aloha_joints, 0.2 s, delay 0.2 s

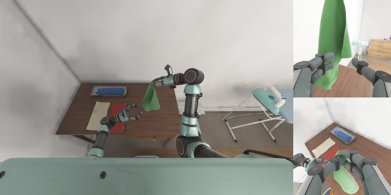R joints 18 -8 115 36 -98 63, 548 -54 1247, 42 68 -60, 75 -63 -20, 0, tips 0 -3 145, 12 7 148, -12 6 146. L joints -7 4 81 103 -66 -18, 462 51 1061, 44 -90 2, -90 -44 0, 37, tips 0 29 145, 12 -25 146, -12 -25 146. Torso joints 937. Base. Head 0 55. Camera 125 -5 1693, 57 0 -82, 0 -100 0
[-0.114, 0.068, 1.406, 1.797, -1.158, -0.319, 0.29, 0.000, 0.029, 0.145, 0.012, -0.025, 0.146, -0.012, -0.025, 0.146, 0.311, -0.131, 2.004, 0.629, -1.705, 1.093, 0.00, 0.000, -0.003, 0.145, 0.012, 0.007, 0.148, -0.012, 0.006, 0.146, 0.937, 0.000, 0.000, 0.000, 0.001, 0.959]

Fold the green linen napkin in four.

[-0.056, 0.056, 1.346, 1.755, -1.204, -0.305, 0.30, 0.000, 0.028, 0.145, 0.012, -0.027, 0.146, -0.012, -0.027, 0.146, 0.311, -0.131, 2.004, 0.630, -1.705, 1.093, 0.00, 0.000, 0.010, 0.139, 0.012, -0.006, 0.142, -0.012, -0.003, 0.142, 0.937, 0.000, 0.000, 0.000, 0.002, 0.959]
